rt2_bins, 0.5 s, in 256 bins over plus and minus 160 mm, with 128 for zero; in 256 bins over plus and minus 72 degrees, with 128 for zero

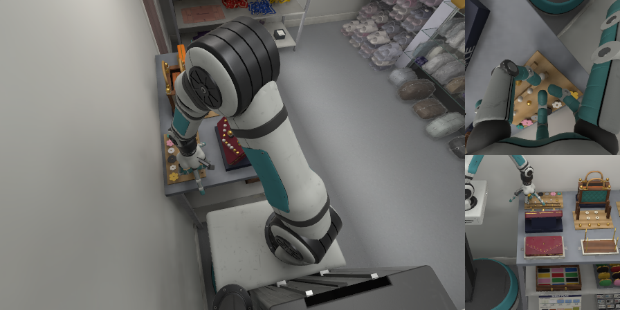R 412 251 48, 0 0 -100, 16 99 0, 19, tips 0 -18 133, 113 -37 129, 10 14 133, -10 14 133, -113 -37 129. Base. Head -12 60. Camera 8 176 824, 49 -10 -87, -21 -98 0

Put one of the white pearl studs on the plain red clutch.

0 128 128 125 128 128 128 224 128 128 128 128 128 128 128 128 128 128 128 128 128 128 128 128 128 128 128 128
